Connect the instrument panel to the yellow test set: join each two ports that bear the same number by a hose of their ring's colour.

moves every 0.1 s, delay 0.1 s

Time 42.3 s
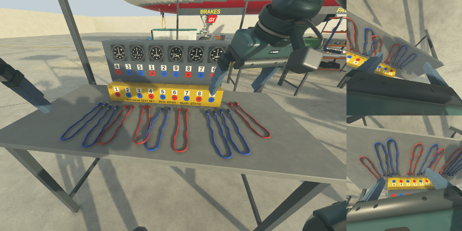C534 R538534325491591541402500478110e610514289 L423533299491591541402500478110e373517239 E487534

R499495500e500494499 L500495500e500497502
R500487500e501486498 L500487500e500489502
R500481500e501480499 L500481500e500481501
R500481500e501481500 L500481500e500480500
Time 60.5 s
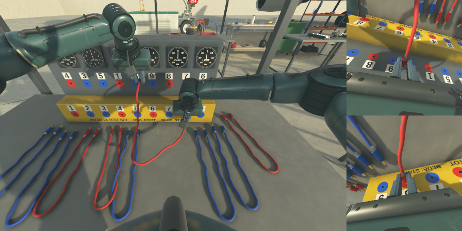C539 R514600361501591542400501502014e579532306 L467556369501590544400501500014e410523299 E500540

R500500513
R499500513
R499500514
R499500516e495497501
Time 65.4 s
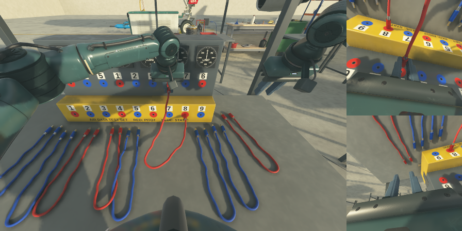C540 R576557346501590543400500501028e624522266 L494567373501590543400501500014e433526307 E500540

L500500511
L501500509
L500500508
L500499506
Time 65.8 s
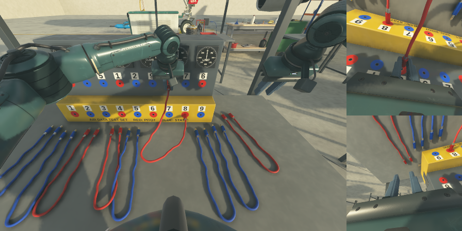C540 R576557346501590543400500501028e624522266 L494567377500590543400500500014e436527307 E500540

L500499505
L500500505
L500500505
L500500505
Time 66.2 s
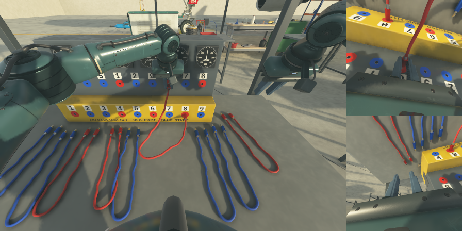C540 R576557346501590543400500501028e624522266 L494567379500590543400500500014e437527307 E500540

L501500505
L500499504
hold
hold
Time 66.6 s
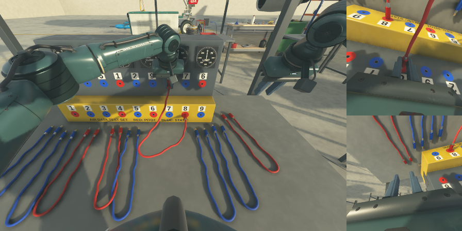C540 R576557346501590543400500501028e624522267 L494567380500590543400500500014e439527308 E500540

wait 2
L500500507
L500500510
R500501501 L500500512
L500500511
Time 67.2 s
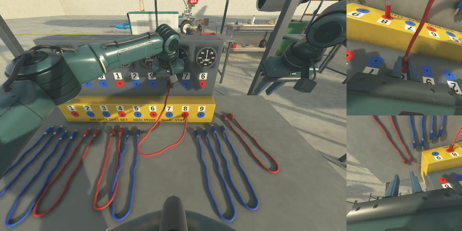C539 R576557346501590543400500501028e624522267 L494567381500591542400500500014e440527308 E500540

L500499513
L500499514
L500500516
L500500517
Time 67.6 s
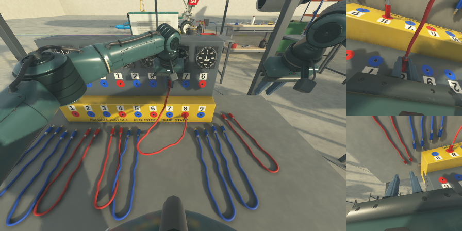C539 R576556346501590543400501501028e624522267 L495567383500591541400499500014e443528309 E500540

L500500516504500499500
L500499515
L500499516
L500499517
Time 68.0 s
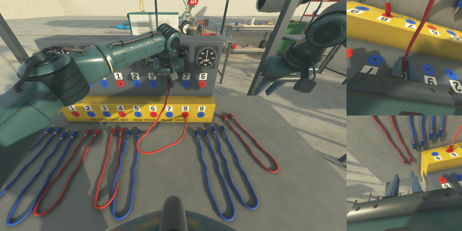C539 R576556346501590543400501501028e624522268 L495567384499592540400499500014e444528309 E500540

hold
hold
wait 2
L500499512
L500499507e494497500
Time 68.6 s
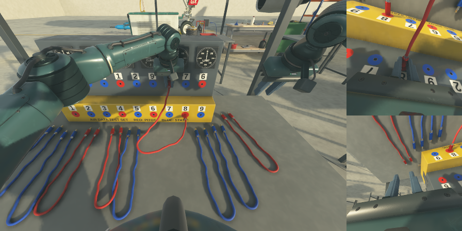C539 R576556346501590543400501501028e624522268 L495567384499591541400499500014e444528309 E500540

L500499503e491495499
L500500499503500499514
hold
hold
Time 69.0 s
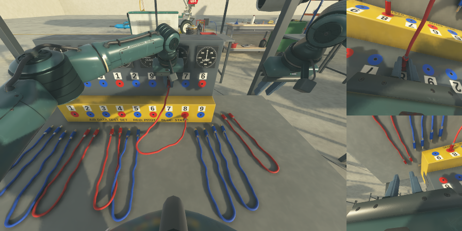C540 R576557346501590543400500501028e624522266 L494567382500591542400500500019e441527308 E500540

L500499499
hold
hold
hold
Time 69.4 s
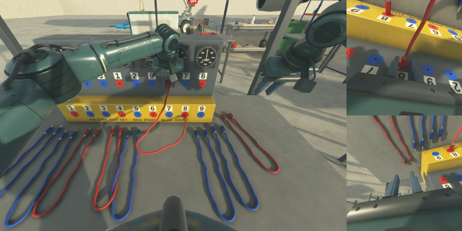C540 R576557346501590543400500501028e624522267 L494567382500590543400501500028e440527308 E500540

R489510499 L499487494
R477521497 L498475484
R467530495499499500500 L494475468
R462534495 L491484455500499500500
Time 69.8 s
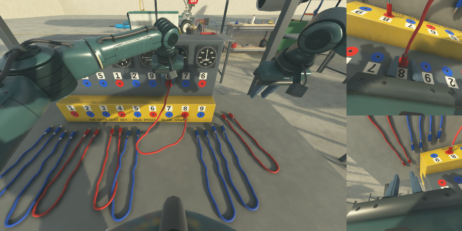C540 R569562345501590543400500501028e622523270 L494561378501590544400501500028e435523306 E500540

R461536495500499500500 L490493448e464489491
R461537494500499500503 L491498446499499501503e468490490
R462537494500498501500 L491501445499499501500e471493490
R462537495 L491501447499498500500e476495491
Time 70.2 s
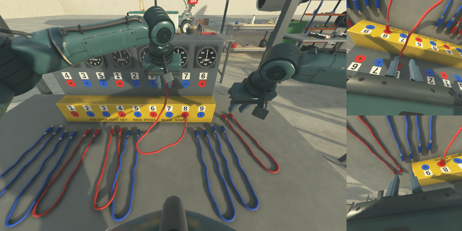C540 R553578343500591542400501499031e616525280 L490558356500590544400500499031e421519303 E500540

R465538497 L492501455
R469539498500499500500e477510525 L494500466
R479536501e481510519 L496501481
R489529503
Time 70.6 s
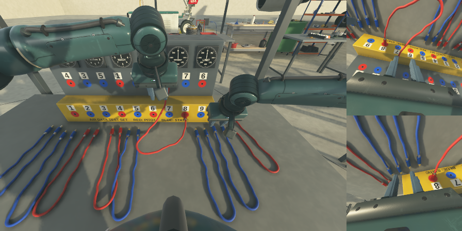C540 R539594341499591542400500498031e607529290 L487558339499590544400501497031e415518300 E500540

R496517502
L501499500
R500500500
L500500500
